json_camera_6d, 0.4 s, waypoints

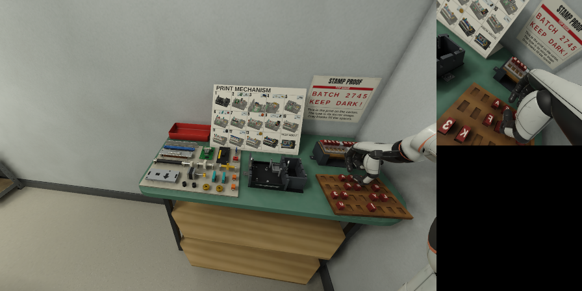R 517 116 676, 0 80 60, 7 -60 79, 8, tips 24 46 155, 25 88 157, 9 61 105, -14 57 94, -30 55 85. Base. Camera 535, 0 -80 -60
{"arm": {"position": [0.517, 0.116, 0.676], "rotation": [-0.998, -0.040, 0.054, 0.067, -0.603, 0.795], "gripper": 0.008, "thumb": [0.024, 0.046, 0.155], "index": [0.025, 0.088, 0.157], "middle": [0.009, 0.061, 0.105], "ring": [-0.014, 0.057, 0.094], "little": [-0.030, 0.055, 0.085]}, "base": [0.000, 0.000, 0.000]}

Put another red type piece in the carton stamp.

{"arm": {"position": [0.518, 0.125, 0.682], "rotation": [-0.998, -0.041, 0.054, 0.067, -0.603, 0.795], "gripper": 0.008, "thumb": [0.024, 0.046, 0.155], "index": [0.025, 0.088, 0.156], "middle": [0.009, 0.061, 0.105], "ring": [-0.014, 0.058, 0.094], "little": [-0.030, 0.055, 0.085]}, "base": [0.000, 0.000, 0.000]}
